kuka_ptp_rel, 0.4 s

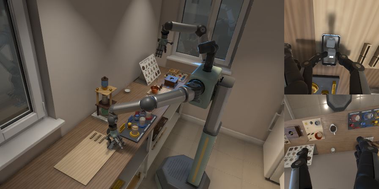R joints 156 12 -141 80 -83 66 41, 525 -193 562, 0 0 -100, 0 100 0, 126, tips 0 -75 145, 23 74 147, 0 74 147, -23 74 147. L joints 88 62 -122 66 -59 12 -78, 508 573 39, -1 0 -100, 100 7 -1, 17, tips 0 18 145, 23 -101 130, 0 -17 146, -23 -97 134. Torso joints 795. Base. Camera -190 1505 1198, 39 -76 -52, -86 -50 9

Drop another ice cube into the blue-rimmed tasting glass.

R: PTP_REL {A1 0.03, A2 0.06, A3 0.04, A4 0.08, A5 0.00, A6 -0.04, A7 0.04}
L: PTP_REL {A1 0.68, A2 0.50, A3 0.10, A4 0.76, A5 -0.64, A6 -0.32, A7 0.00}
L: GRIP(1.7)
L: SET_thumb({thumb_x 0.0, thumb_y -3.2, thumb_z -1.2})
L: SET_index({index_x 0.0, index_y 7.5, index_z 6.0})
L: SET_middle({middle_x 0.0, middle_y 3.8, middle_z -2.4})
L: SET_ring({ring_x 0.0, ring_y 8.5, ring_z 7.4})
